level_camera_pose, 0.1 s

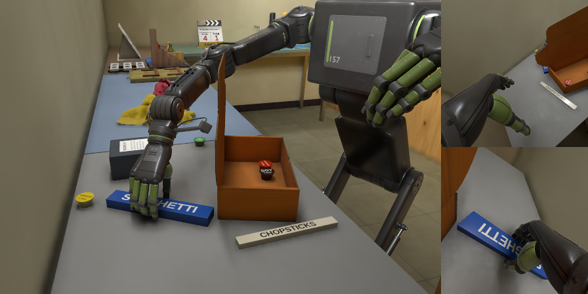R -141 432 645, 0 100 0, -29 0 -96, 51, tips 15 14 125, 21 82 126, 4 77 126, -12 77 122, -28 89 109. L 250 130 403, -8 98 19, 100 7 4, 96, tips 15 12 123, 21 -106 124, 4 -106 125, -13 -107 122, -28 -104 102. Base. Camera 454, 0 41 91, 100 0 0
R465608411500600500471500404051t500500500i500500500m500500500r500500500l500500500 L563533351492598519600507504096t500500500i500500500m500500500r500500500l500500500 B500500500

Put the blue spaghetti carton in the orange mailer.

R465608411500600500471500404046t500504500i500495500m500501500r500495500l500501500
